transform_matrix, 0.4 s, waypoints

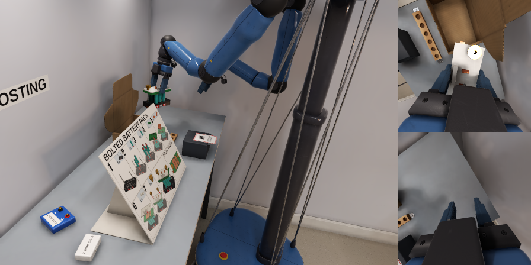R 471 -257 171, 42 -4 -91, -10 -99 0, 45. L 588 32 218, 8 23 -97, 96 -27 2, 60. Base. Camera -141 1166 652, 35 -83 -44, -90 -43 10
right matrix: 0.903 -0.104 0.417 0.471 -0.094 -0.995 -0.044 -0.257 0.420 0.000 -0.908 0.171; gripper: 0.045
left matrix: 0.253 0.964 0.085 0.588 0.935 -0.266 0.233 0.032 0.247 0.021 -0.969 0.218; gripper: 0.060
base: 0.000 0.000 0.000

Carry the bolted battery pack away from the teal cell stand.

right matrix: 0.902 -0.104 0.419 0.470 -0.094 -0.995 -0.044 -0.257 0.421 0.001 -0.907 0.171
left matrix: 0.266 0.960 0.085 0.558 0.930 -0.279 0.239 0.182 0.253 0.015 -0.967 0.207; gripper: 0.050
